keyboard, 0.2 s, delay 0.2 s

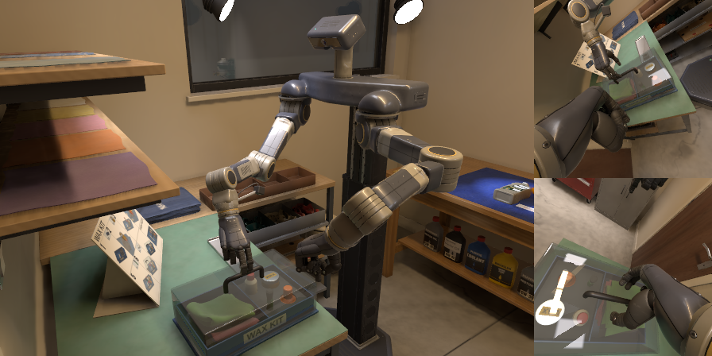R -85 590 899, 1 99 13, 32 12 -94, 54, tips 15 12 124, 24 81 125, 6 81 125, -10 40 66, -22 39 60. L 101 509 709, 0 100 0, 73 1 -68, 0, tips 21 -44 80, 18 -47 124, 6 -44 75, -10 -40 66, -22 -39 59. Base. Camera 1576, -1 35 94, 100 3 0

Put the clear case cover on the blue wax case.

R> a5 r13 w26 k1 e3
